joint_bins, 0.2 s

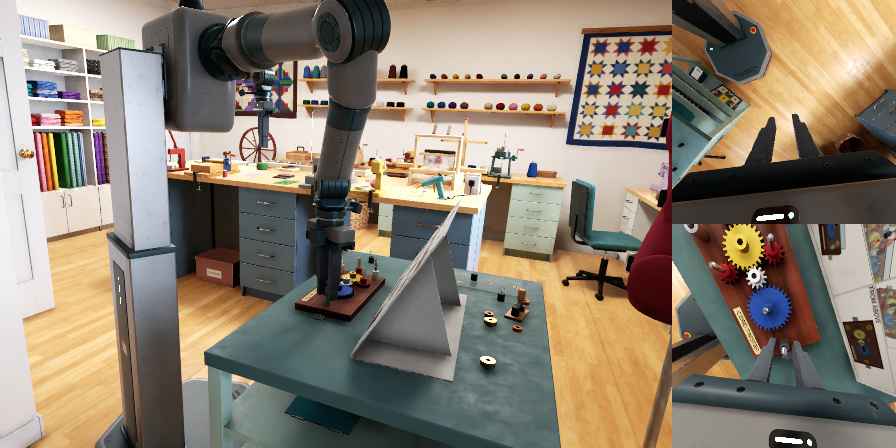R joints 54 95 -126 127 -150 38 65, 152 -512 50, 0 0 -100, -5 -100 0, 31. L joints 117 55 -124 134 -87 72 -118, 440 278 339, 0 0 -100, 21 98 0, 31. Torso joints 925. Base. Camera -433 -1224 442, 63 74 -24, 77 -64 4

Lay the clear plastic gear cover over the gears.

130 137 146 138 151 141 103 61 128 128 128 128 128 128 128 61 128 128 128 128
